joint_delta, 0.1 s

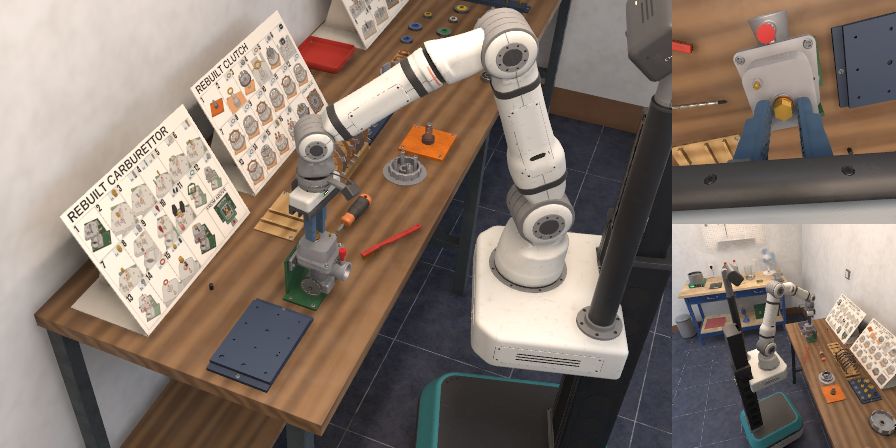R joints -15 13 110 0 57 -140, 503 120 1021, 0 0 -100, 41 91 0, 22. Torso joints 464. Base. Camera 287 1340 2119, 11 -75 -66, -99 -14 0

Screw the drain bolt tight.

R501501499501500472500 B500500500
